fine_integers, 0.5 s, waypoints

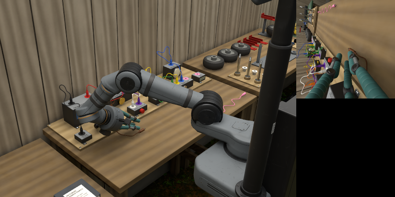R 575 40 44, 0 -83 -56, -86 29 -42, 21. Base. Camera -398 932 937, 61 -61 -50, -70 -71 1
57462,3981,4387,11978,-21108,11194,2113,0,0,0

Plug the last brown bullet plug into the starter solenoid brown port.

56306,3371,2044,11715,-21177,11111,2112,1,-1,0
